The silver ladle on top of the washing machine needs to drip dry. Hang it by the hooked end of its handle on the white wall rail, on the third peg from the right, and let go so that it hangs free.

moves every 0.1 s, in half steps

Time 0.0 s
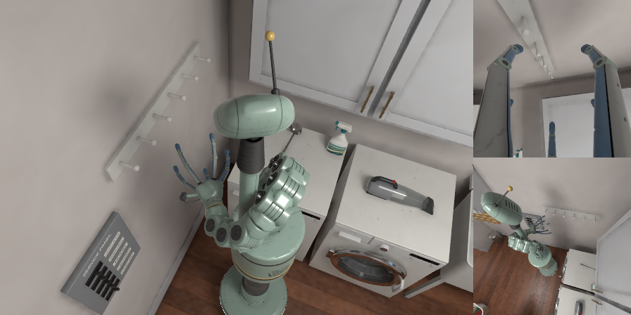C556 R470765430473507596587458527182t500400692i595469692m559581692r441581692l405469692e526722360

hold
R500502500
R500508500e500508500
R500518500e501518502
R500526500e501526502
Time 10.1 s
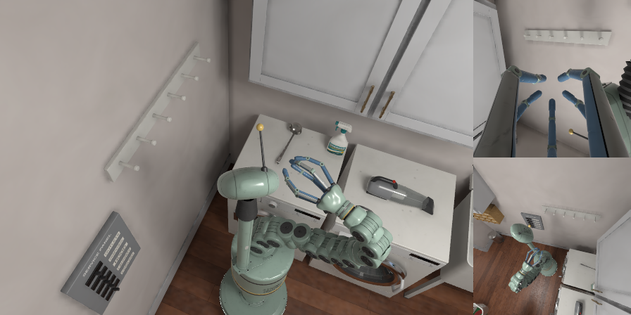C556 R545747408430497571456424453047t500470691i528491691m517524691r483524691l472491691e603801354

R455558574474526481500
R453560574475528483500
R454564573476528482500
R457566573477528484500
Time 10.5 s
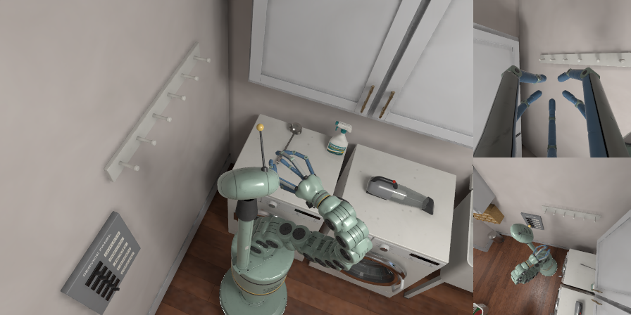C556 R538762425446519582440423478047t500470691i528491691m517524691r483524691l472491691e594797352

R460570574477528484500
R461574573477526484500
R467578574477526484500
R471580573479526485500
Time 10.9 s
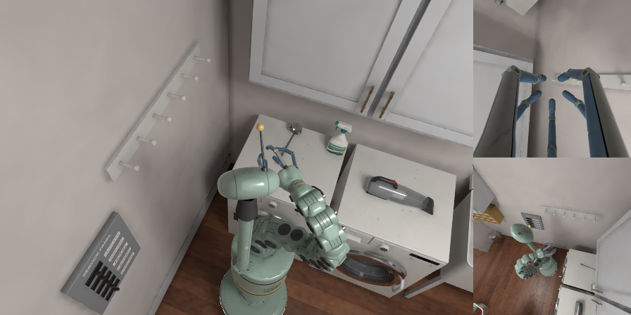C556 R533779440466537586430429503047t500470691i528491691m517524691r483524691l472491691e583793352

R478582572481526486500
R484586570480526484500
R488586570480524487500
R491586570480524487500
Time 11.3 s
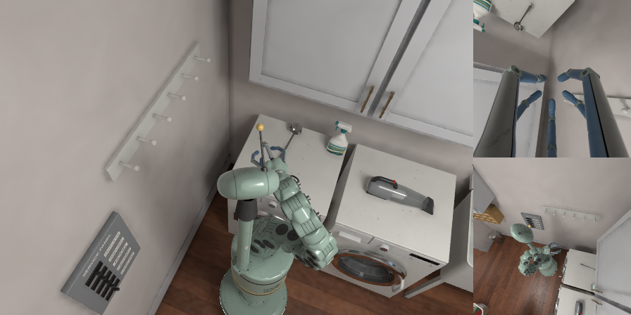C556 R532798455487552584426438527047t500470691i528491691m517524691r483524691l472491691e571788356

R497590569479522485500
R500586569480522487500
R505586571479522490500e464470576
R508586571477520491500e467470588
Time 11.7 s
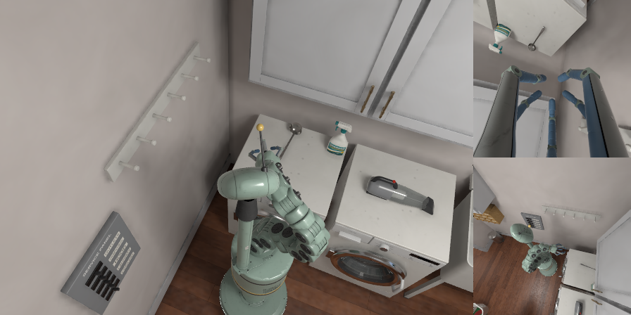C556 R534817469505566575428451548047t500470691i528491691m517524691r483524691l472491691e562782369

R509580568478516493500
R510570560481514496500
R510554548484510498500
R507538536490506499500
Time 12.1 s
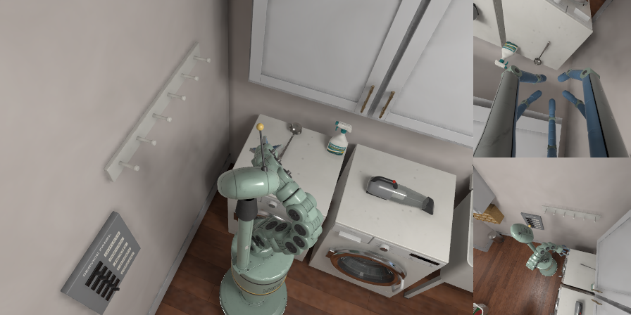C556 R538831480514575565432460561047t500470691i528491691m517524691r483524691l472491691e557778386

R500522519496502498500
hold
hold
R498500501
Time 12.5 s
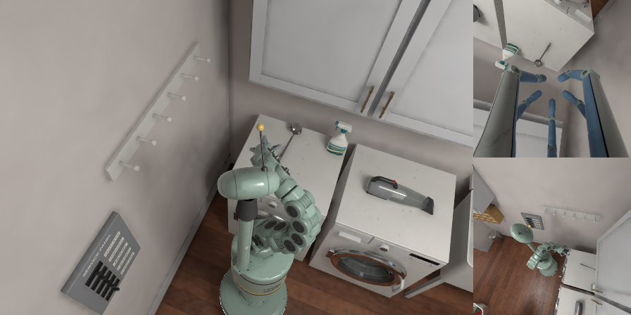C556 R538833481515575564432461562047t500470691i528491691m517524691r483524691l472491691e556778388

R498502504498500501500
R495514515494502502500
R491530527487504502500
R490548543481506500500
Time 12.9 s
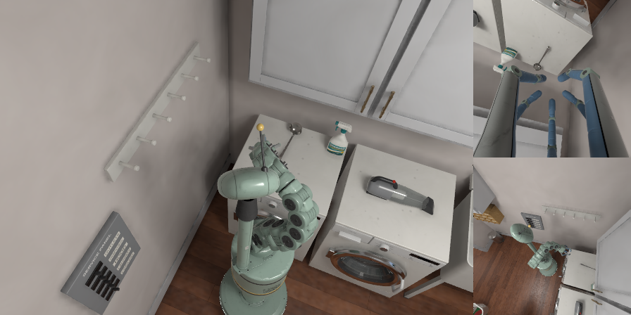C556 R537837485515580558434465566047t500470691i528491691m517524691r483524691l472491691e554777394

R490560554477506501500
R495572563474508505500
R500580569476510506500
R510582570477510505500
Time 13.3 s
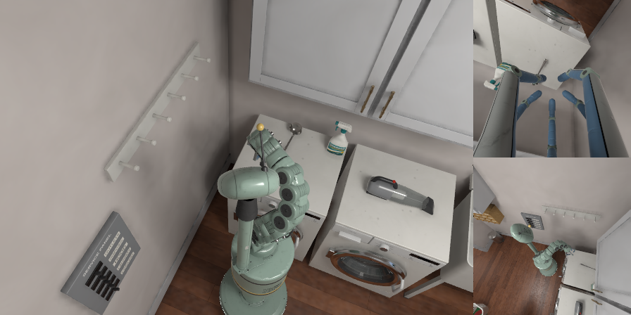C556 R537854497516590540439477576047t500470691i528491691m517524691r483524691l472491691e549777417

R516582568480510506500
R523582568484510508500
R526582566485510507500
R533580565488510508500
